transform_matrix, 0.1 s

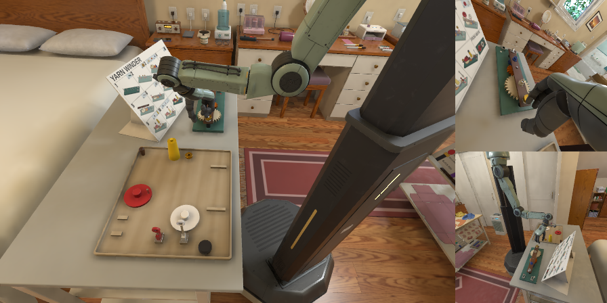R 406 280 109, 0 0 -100, 38 -93 0, 36, tips 19 29 149, 31 84 150, 8 83 150, -13 48 79. Base. Camera -282 526 630, 62 -35 -70, -45 -89 5
matrix: 0.925 0.379 0.002 0.406 0.379 -0.925 -0.003 0.280 0.000 0.004 -1.000 0.109; gripper: 0.036; thumb: 0.019 0.029 0.149; index: 0.031 0.084 0.150; middle: 0.008 0.083 0.150; ring: -0.013 0.048 0.079
base: 0.000 0.000 0.000

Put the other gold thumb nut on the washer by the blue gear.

matrix: 0.859 0.512 0.000 0.387 0.512 -0.859 0.001 0.303 0.001 -0.001 -1.000 0.106
